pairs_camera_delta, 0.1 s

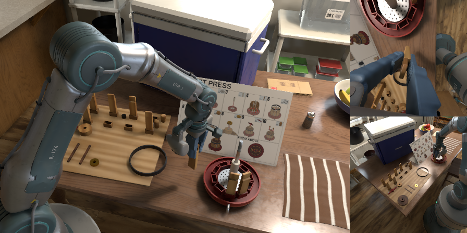R 60 124 1015, -4 74 68, -65 49 -58, 13. Base. Camera 1706, 2 -74 -67

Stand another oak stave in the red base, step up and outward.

position x=+52 y=+29 z=-17 rotation rx=-0.5 ry=+3.5 rz=+2.8 grip=-13 | base forward=+0 left=+0 turn_left=+0.0
